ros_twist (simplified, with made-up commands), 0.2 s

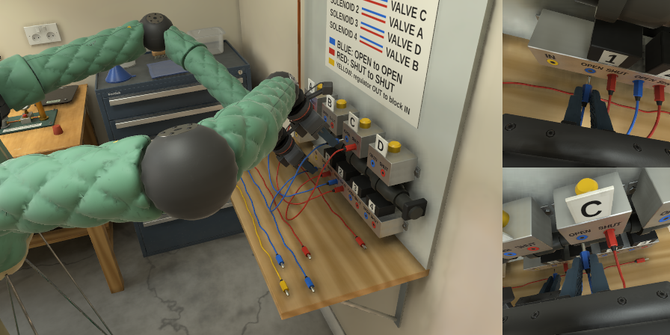R 947 -83 230, 64 0 -77, 0 -100 -1, 13. L 948 43 67, 64 1 -77, 0 -100 -1, 13. Base. Camera 519 -927 757, 20 82 -54, 96 -29 -7

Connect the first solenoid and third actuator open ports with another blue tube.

right_twist: {linear: {x: 0.042, y: -0.001, z: 0.001}, angular: {x: 0.00, y: 0.00, z: 0.00}}
right_gripper: {position: 0.000}
left_twist: {linear: {x: 0.042, y: -0.001, z: 0.000}, angular: {x: 0.00, y: 0.00, z: 0.00}}
left_gripper: {position: 0.000}
cmd_vel: {linear: {x: 0.000, y: 0.000}, angular: {z: 0.00}}
